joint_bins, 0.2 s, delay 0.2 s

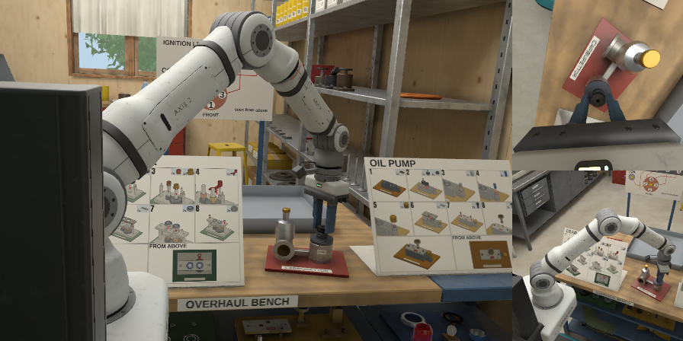R joints 52 48 81 0 52 -167, 449 -501 100, -1 0 -100, 90 43 -1, 33. Torso joints 562. Base. Camera -598 -145 476, 96 -17 -22, -16 -99 5

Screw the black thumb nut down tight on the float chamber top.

128 128 128 128 128 148 50 128 128 128 128
